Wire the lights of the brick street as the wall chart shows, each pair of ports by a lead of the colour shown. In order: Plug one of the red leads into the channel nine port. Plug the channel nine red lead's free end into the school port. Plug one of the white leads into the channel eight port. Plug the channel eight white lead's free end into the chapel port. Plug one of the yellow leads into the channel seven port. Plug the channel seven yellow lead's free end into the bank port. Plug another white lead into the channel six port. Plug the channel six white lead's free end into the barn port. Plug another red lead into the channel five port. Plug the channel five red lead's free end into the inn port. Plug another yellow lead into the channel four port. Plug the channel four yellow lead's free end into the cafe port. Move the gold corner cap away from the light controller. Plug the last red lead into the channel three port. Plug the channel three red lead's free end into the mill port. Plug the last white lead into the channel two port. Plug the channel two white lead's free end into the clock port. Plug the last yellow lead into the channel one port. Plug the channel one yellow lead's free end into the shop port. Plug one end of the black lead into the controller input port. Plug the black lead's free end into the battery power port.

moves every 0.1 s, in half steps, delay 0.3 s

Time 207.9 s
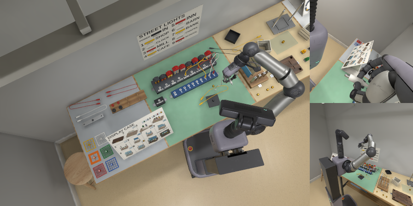C574 R569788360510596475406500465002t514528591i517545593m505538552r492536547e641774342

hold
hold
hold
hold
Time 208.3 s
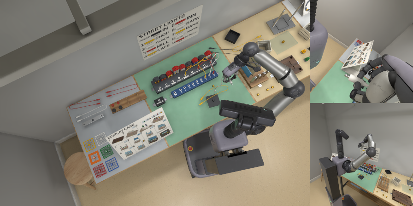C574 R569788360510596475406500465002t514528591i517545593m505538552r492536547e641774342

hold
hold
hold
hold
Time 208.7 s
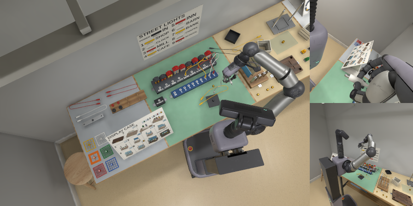C574 R569788360510596475406500465002t514528591i517545593m505538552r492536547e641774342

hold
hold
hold
Rt503512493i501489493m500500501
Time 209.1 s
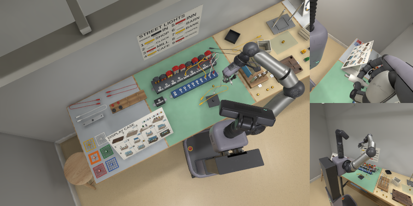C574 R569788360510596475406500465002t514528591i517545593m505538552r492536547e641774342

hold
hold
hold
hold
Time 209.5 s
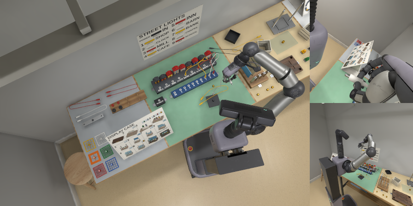C574 R569788360510596475406500465002t515528591i516545592m505538552r492536547e641774342

hold
hold
hold
hold
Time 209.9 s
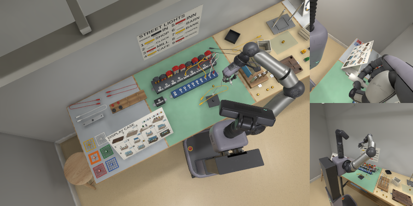C574 R569788360510596475406500465002t516528591i516545592m505538553r492536547e641774342

hold
hold
hold
hold
